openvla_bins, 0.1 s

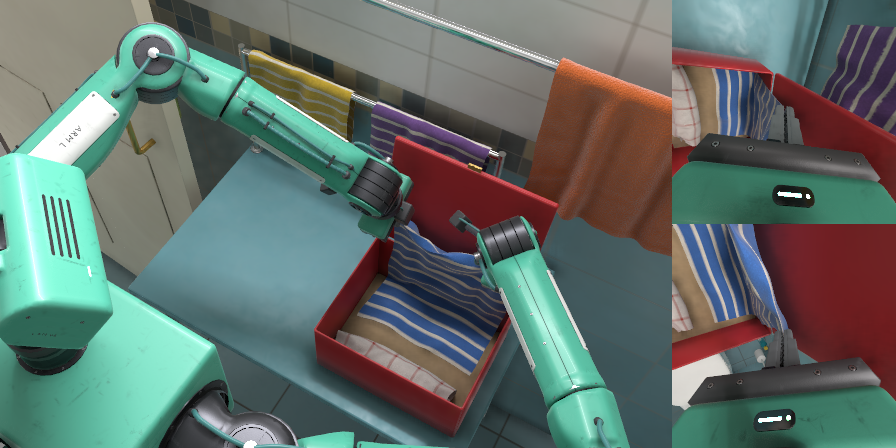R 297 76 1281, 23 22 95, 45 -89 9, 2. L 106 -10 1347, 24 23 94, 45 -89 10, 2. Base. Camera 1328, -1 -57 -82

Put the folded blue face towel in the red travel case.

127 132 129 127 127 128 0 127 131 129 128 127 129 0 128 128 128
